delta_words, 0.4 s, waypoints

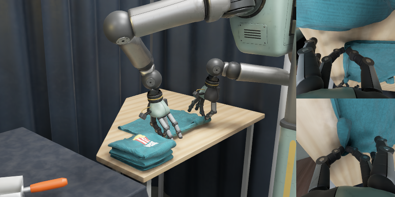R 265 553 1583, -11 99 13, -61 -17 77, 0, tips 0 -11 145, 23 79 145, 0 6 147, -23 77 145. L 61 559 1375, 19 98 8, -67 7 74, 0, tips 0 10 145, 23 -78 146, 0 -7 149, -23 -77 145. Base. Camera 1353, 0 29 96, 100 -1 0

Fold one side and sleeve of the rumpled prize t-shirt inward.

R left 17 up 14 away 16 tipaway 0 open 1t500527484i500500500m500459469r500500500 L left 13 up 8 away 10t500487494i500501500m500524487r500500500 B500500500
